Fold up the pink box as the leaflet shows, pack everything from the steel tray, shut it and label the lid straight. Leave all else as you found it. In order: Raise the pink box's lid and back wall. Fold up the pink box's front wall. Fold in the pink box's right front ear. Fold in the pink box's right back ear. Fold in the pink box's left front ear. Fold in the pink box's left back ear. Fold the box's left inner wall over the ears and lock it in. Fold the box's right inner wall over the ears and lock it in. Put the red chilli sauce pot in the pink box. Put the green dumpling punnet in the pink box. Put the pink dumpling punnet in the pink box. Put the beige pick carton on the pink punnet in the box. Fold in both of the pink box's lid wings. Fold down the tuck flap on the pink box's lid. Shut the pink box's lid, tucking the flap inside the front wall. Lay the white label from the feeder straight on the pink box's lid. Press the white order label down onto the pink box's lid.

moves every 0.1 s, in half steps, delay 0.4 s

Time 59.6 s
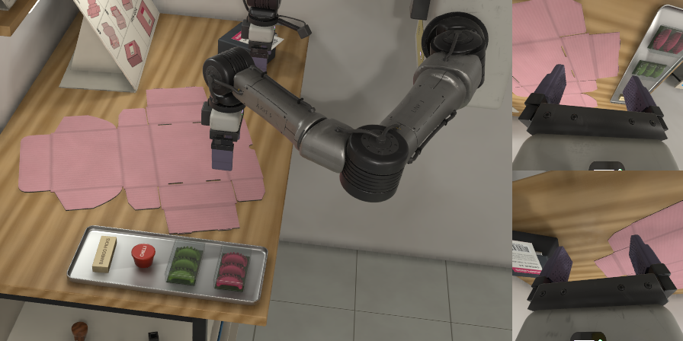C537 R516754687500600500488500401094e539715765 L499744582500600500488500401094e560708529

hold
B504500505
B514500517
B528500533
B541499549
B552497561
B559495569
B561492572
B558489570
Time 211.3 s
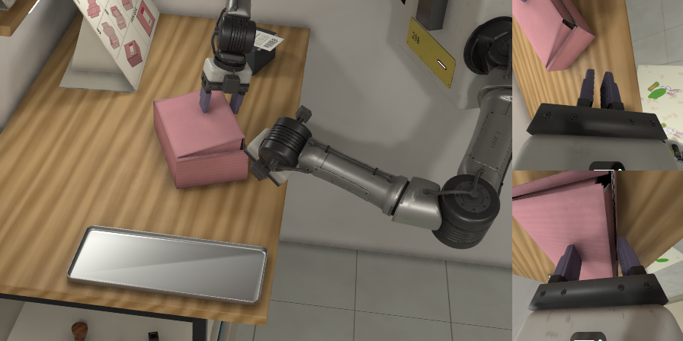C537 R493759643482598495594518528060e510681719 L517751581482577562573553456014e601728525

R496474498500500503500e504482504
R489450497498500510500
R489458497
hold
hold
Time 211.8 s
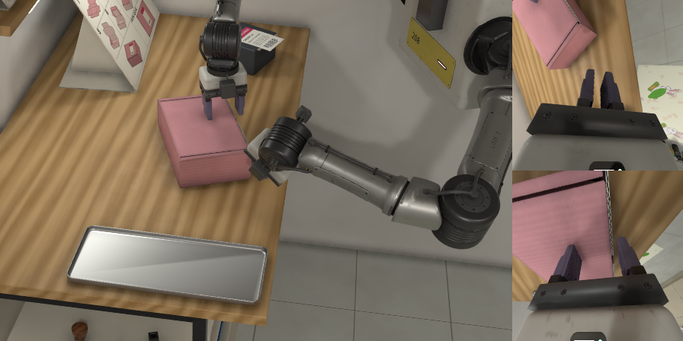C537 R496762644504600501596495529060e509685718 L517751581482577562573553456014e601728525

hold
hold
R473476500500500500460 L510502550502498509512
R448454499500500500460 L522504599504494516500
R438442500500500500460 L531504626506492519500
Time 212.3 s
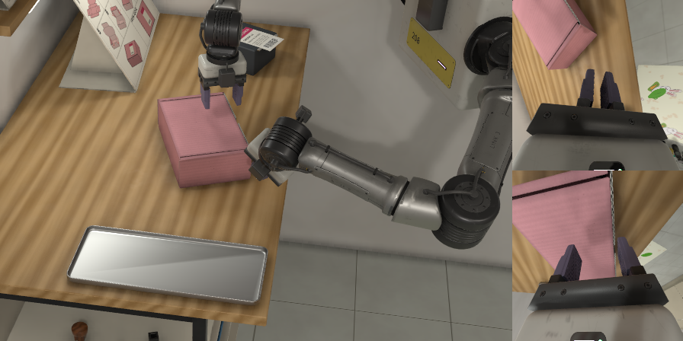C537 R494755643500600500596500529060e510681718 L517751581482577562573553456014e601728525

R438442500500500500460 L531502626506492519500
R438442497499502501464e504484483 L531502623505492520500
R442446496e505484482 L528502623505494520500
R465466500 L527498627506494519500
R486488502 L524496630505494517500
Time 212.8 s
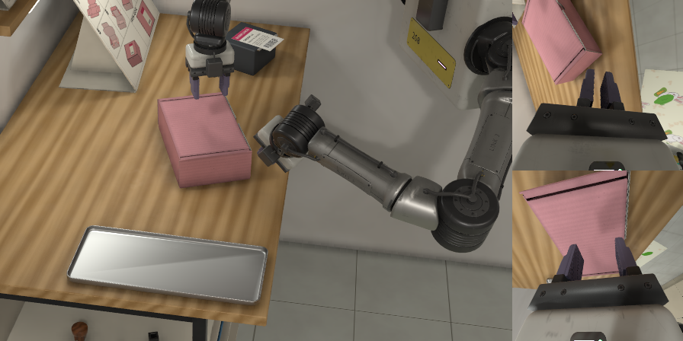C537 R486747643500600500596500529048e510680718 L521752597473573563569560459015e602732525

R499500501 L518492632505494517500
L514490634505494517500e427552586
L510488635505492517500e426552600
L508488633505492517500e430550613
L508488633504494516500e436548623
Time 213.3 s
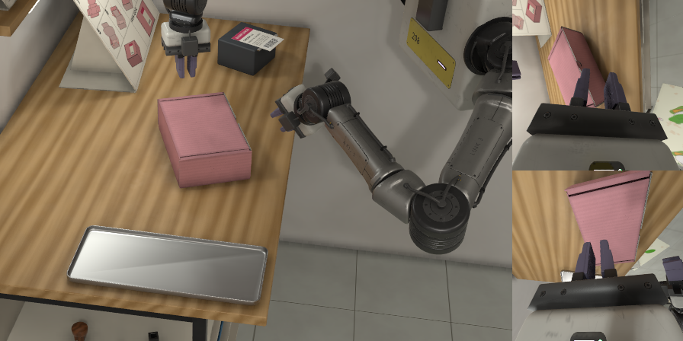C537 R475737643500600500596500528012e511677715 L528752630458565563560572466026e592741534

L510488635504494516500e445544632
L507494635504494516500e456538635
L505502633504494516500e467534633
L503512622504494516500e483532621
L502520609504496513500e497528606
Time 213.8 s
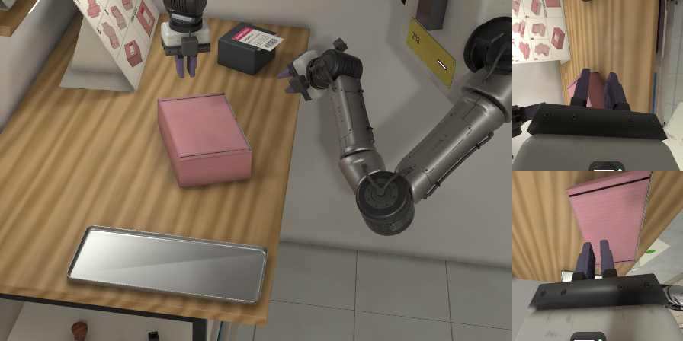C537 R475737643500600500596500528012e511677715 L531749665445555563550582472026e574754562

L498530599502496511500e504526594
L496538596502496511500e510524588
L494542597502496511500e516522588
L497538592502496511500e518516581
L499526558
